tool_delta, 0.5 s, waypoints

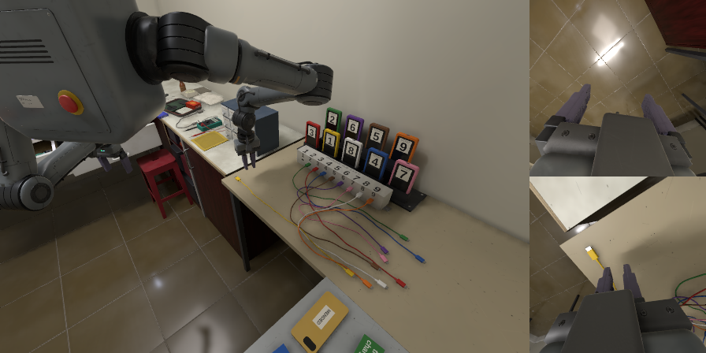R -96 595 835, 1 100 0, 93 -1 36, 22. L -662 587 840, 0 100 0, 98 0 -19, 94. Base. Camera 672, -3 62 78, 100 5 0

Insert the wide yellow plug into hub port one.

R511449521500500466500 L500500500
